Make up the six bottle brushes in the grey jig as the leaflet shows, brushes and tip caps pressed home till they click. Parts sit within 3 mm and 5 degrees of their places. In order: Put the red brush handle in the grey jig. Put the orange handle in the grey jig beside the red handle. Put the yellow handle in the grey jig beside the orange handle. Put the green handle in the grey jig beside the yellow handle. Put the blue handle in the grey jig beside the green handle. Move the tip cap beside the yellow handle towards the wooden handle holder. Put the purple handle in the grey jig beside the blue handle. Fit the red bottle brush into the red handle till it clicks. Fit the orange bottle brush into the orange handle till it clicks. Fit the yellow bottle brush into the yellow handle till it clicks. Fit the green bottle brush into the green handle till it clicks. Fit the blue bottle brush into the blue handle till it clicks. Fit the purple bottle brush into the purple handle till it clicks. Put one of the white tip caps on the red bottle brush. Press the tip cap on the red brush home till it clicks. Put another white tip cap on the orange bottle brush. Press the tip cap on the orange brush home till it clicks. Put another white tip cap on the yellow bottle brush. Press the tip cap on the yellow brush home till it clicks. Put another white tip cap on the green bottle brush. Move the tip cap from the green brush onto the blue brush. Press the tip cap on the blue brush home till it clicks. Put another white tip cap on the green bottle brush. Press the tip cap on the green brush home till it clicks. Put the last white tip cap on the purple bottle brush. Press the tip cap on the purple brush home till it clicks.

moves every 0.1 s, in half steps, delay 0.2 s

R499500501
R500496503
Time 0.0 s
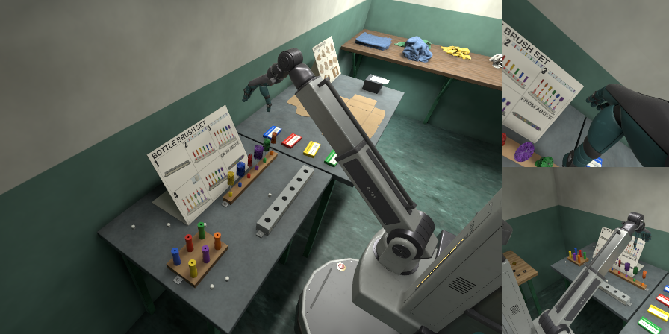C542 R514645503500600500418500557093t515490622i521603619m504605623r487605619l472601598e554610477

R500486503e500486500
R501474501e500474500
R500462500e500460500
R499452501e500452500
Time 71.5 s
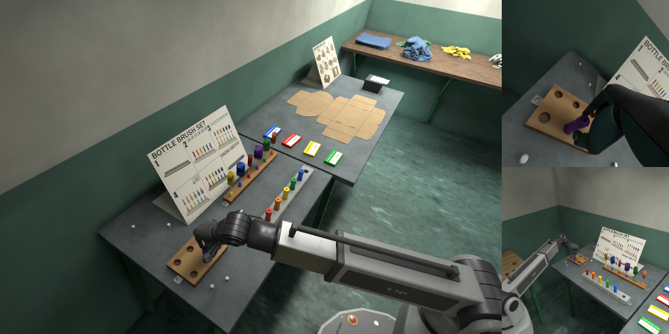C542 R477702373500600500426500567011t515526622i515567623m506536587r491531578l482532570e524655352

Rt500504500i500499500
Rt499500500i499502500
Rt500507498i500494499m500499499l501500499
Rt501513496i502487497m500498496r500499496l501499497
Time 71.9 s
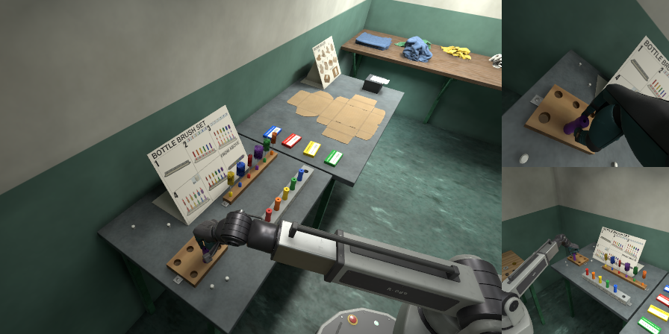C542 R477702373500600500426500567006t515529622i516564623m506536587r491531578l482532570e524655352

R500496503t502518493i503482495l502499496
R500478503m500498496r500499496l502499496
R500456503t502519493i502483495m500498496r500499496l502500496
R504430507t502518494m500498496r500499496l501500496
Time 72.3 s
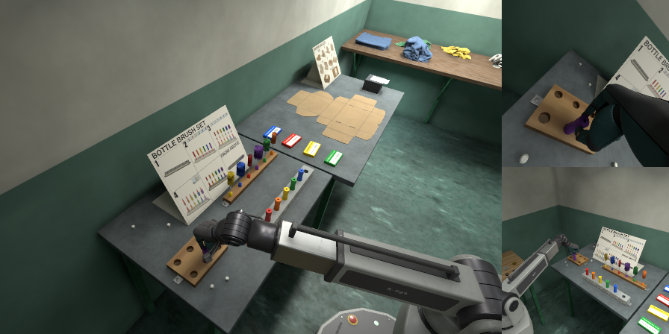C542 R477701373500600500426500567002t515531622i516562622m506535583r491530575l483531567e524653352

R512410516i503482495m500499496r500499496l501499496
R526410531m500499496r500499496l501499496
R540420548m500499496r500499496l501500497
R555442564m500499496r500499496l500500498
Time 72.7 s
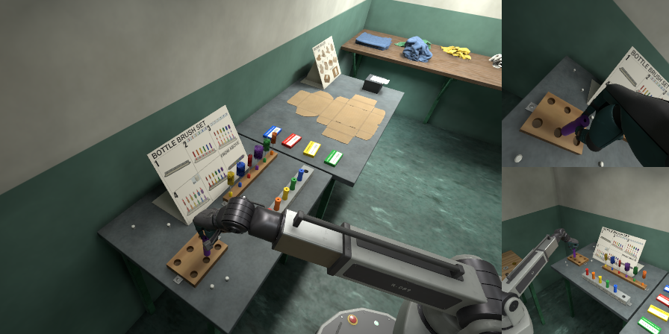C542 R479684375499600500426499567001t515532622i516563622m507533579r491529572l484530562e527638355

R564468577m500499496r500499496l500501498
R567488580m500500496r500500496
R572496583
R572502583m500500497r500500497l500500499
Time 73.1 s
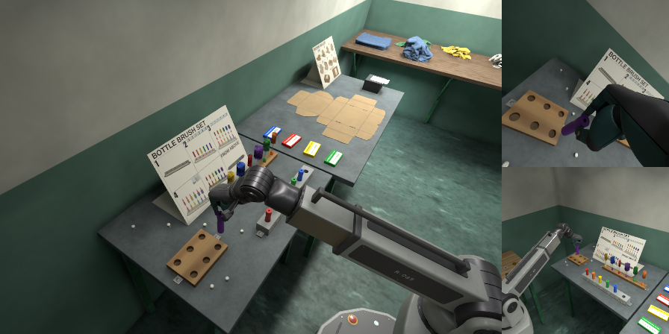C542 R491673390499600500426499567000t515532622i516563622m507532574r492528568l483530558e539631368

R571502584
R571502584
R571502581m500501499r500501497
R571502581
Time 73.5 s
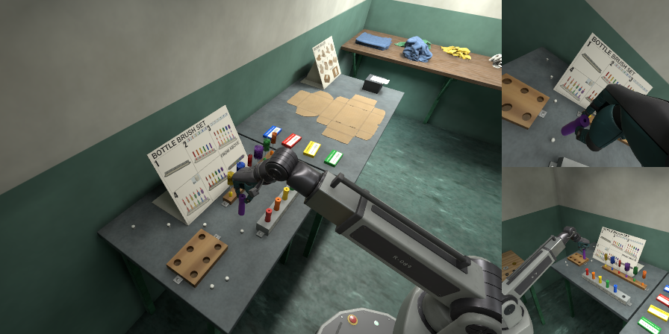C542 R508673408499600500426499567000t515532622i516563622m507532571r492528566l483531556e554632382

R571500584
R571500584
R571500581
R570502580
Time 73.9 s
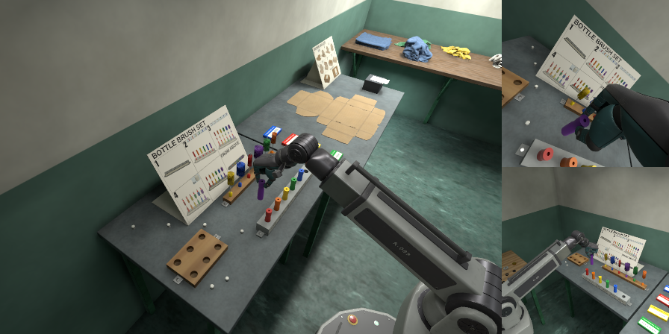C542 R524674426499600500426499567001t515532622i516563622m507533570r492529564l483531556e567632397

R570502583
R570500583
R571500581
R571500581
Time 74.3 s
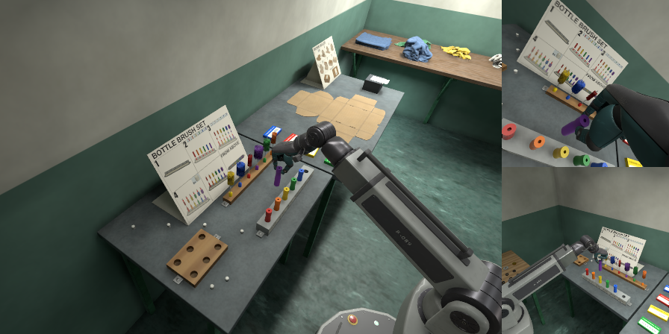C542 R540674444499600500426499567001t515532622i516563622m507533570r492529564l483531556e580632412

R570500583
R570502583t504517494
R568506581
R567518577
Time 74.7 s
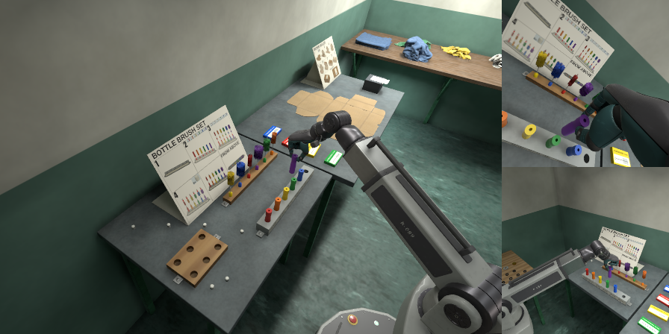C542 R556674462499600500426499567001t515532622i516563622m507533570r492529564l483531556e592632428

R561534571
R546552555
R530562535
R515554516
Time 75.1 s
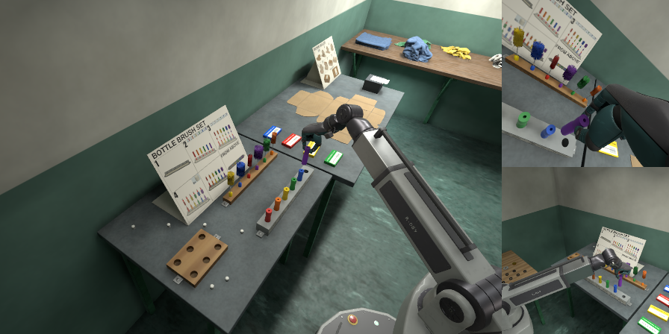C542 R570679479499600500426499567001t516532622i516562622m507533570r492529564l483531556e603638441

R504538507
R499520501
hold
hold
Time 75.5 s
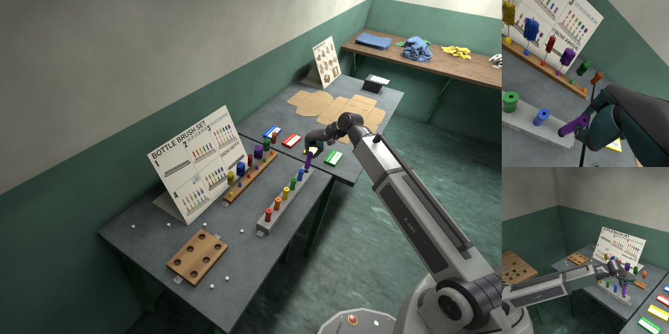C542 R573690482499600500426499567001t516532622i516562622m507533570r492529564l483531556e605645443

Rt501518494
R499500501499500499500
hold
R497504500
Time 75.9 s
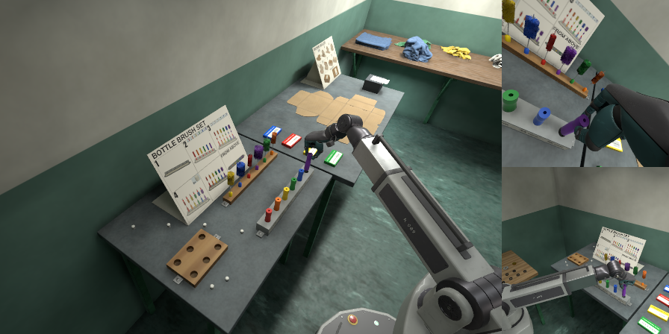C542 R573690482500600500426500567001t516532622i516562622m507533570r492529564l483531556e605645443

R497510500500500497500
R499516501
R499520501500500497500
R500526500
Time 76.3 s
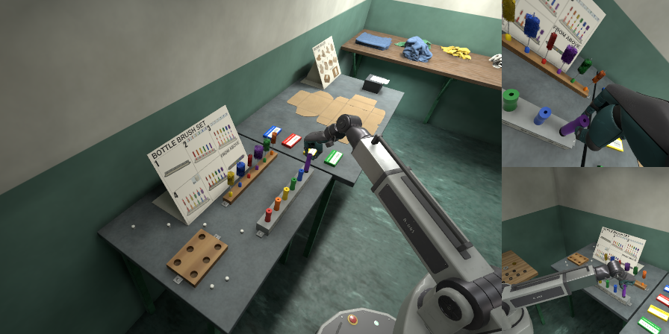C542 R573692482501600500426501567001t515532622i516562622m507533570r492529564l483531556e604646443

R500538500
R499538501
R497526500
R499514499
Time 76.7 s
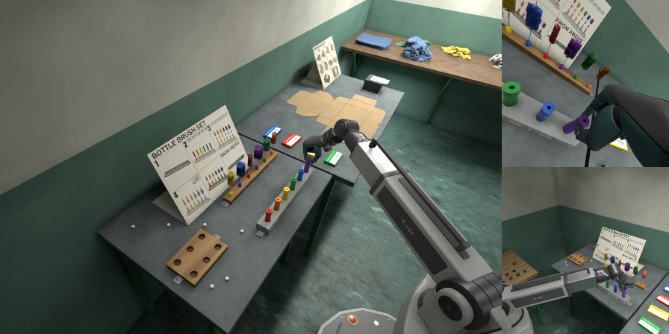C542 R573699482502600500426502567001t515532622i516562622m507533570r492529564l483531556e604652443

R500504500
hold
R499500501
hold
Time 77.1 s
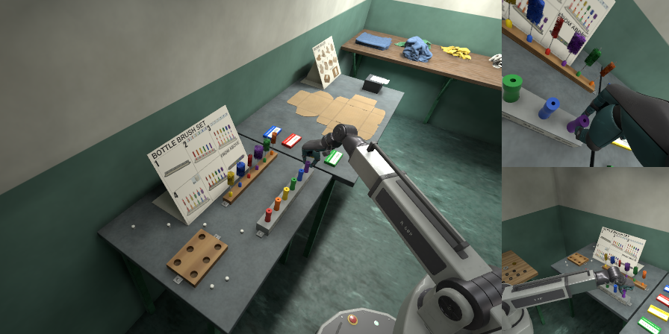C542 R573701482502600500426502567001t515532622i516562622m507533570r492529564l483531556e604654443

hold
hold
R499500499
hold
R497500500
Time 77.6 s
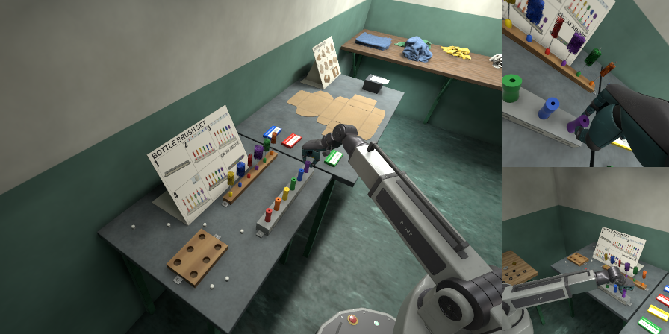C542 R573701482502600500426502567001t515532622i516562622m507533570r492529564l483531556e604654443

hold
hold
Rt502514495i502486496r500500499
Rt501505499i501495499
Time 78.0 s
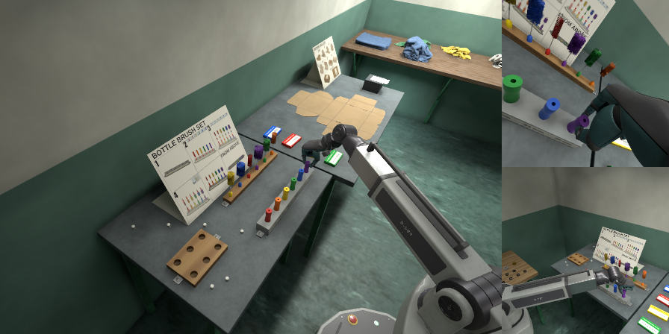C542 R573701482502600500426502567001t515532622i516563622m507533570r492529564l483531556e604654442

Rt500499500i500501500r499500500
Rr499500500
Rt500499500i500501500r500500499
Rr500500499
Rt500497499i499503500
Rt500493499i499507500m500500504r500500503l500500503
Rt500491500i499509501m500501506r500501506l500500509
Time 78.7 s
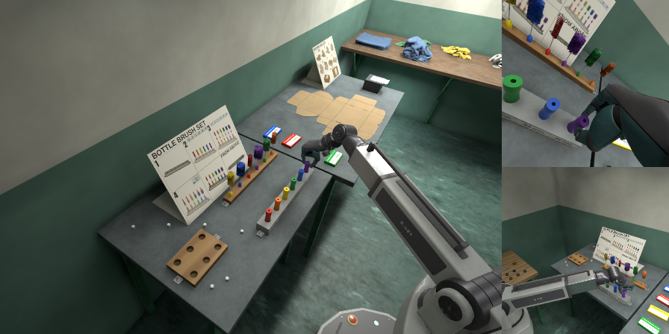C542 R573701482502600500426502567005t515529622i516565622m507533570r492529564l483531556e604654443

Rt500494500m500502511l500500507
Ri500503500m500501506l500501509
Rr500501503
Rm500501506r500501503l500501505
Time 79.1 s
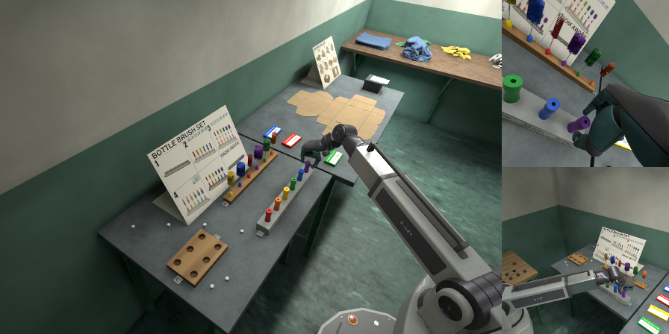C542 R573701482502600500426502567018t515522622i515574623m507534580r492530571l482530564e604654442

Rr499501503l500502505
R500496500r499501503l500501502
R500478500m499501503r499501503l500501502
R494456500m499501502r500500502l501501502
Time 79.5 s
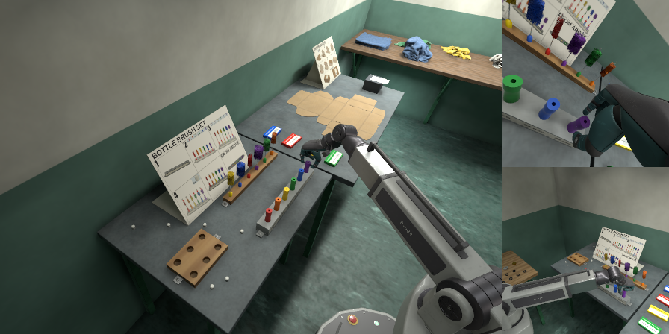C542 R573701482502600500426502567018t515521622i515574623m507535585r491531576l481532569e604654442

R476436498500496500500
R456422494499492501500
R434424491499492501500
R417436487500492500500
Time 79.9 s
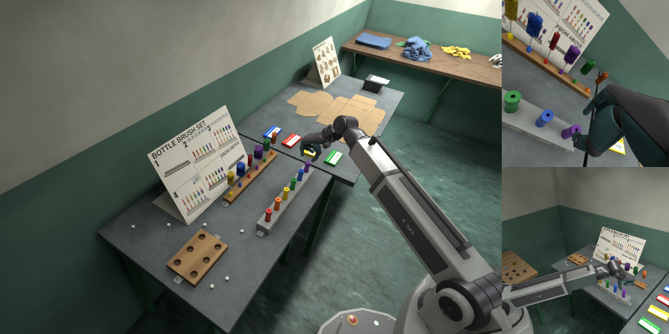C542 R568687481502600500424501565018t515521622i515574623m506536587r491532578l482532570e600642443

R404446486500490500500
R403452484499490501500
R401452486500490503500
R404452486500488503500
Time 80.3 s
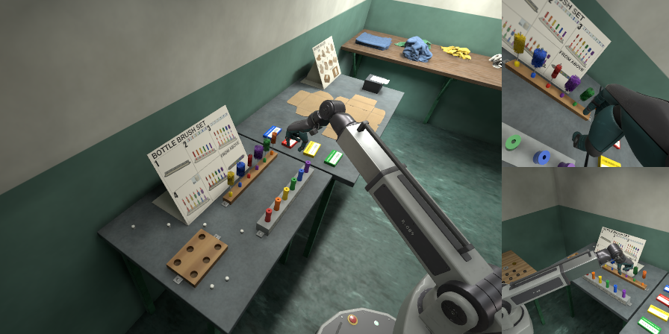C542 R548674478502600500420502560018t515521622i515574623m506536587r491532578l482532570e583631443

R404452486501488501500
R406452487501490501500
R413454489499490501500
R425468491499492501500
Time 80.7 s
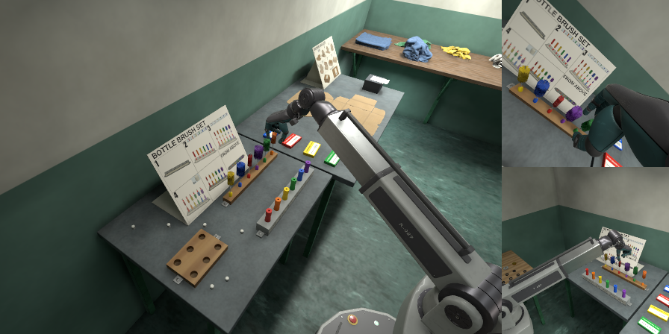C542 R527663474501600500415501553018t515521622i515574623m506536587r491532578l482532570e565621444

R439506494500492503500
R451546494500492503500
R469578496500492503500
R483596499501492501500
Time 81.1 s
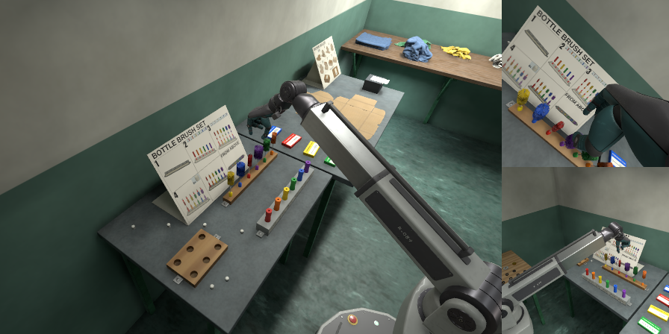C542 R513664473501600500412501547018t515521622i515574623m506536587r491532578l482532570e553622445

R493598501500494500500
R497586500500496500500
R500562500
R501540499
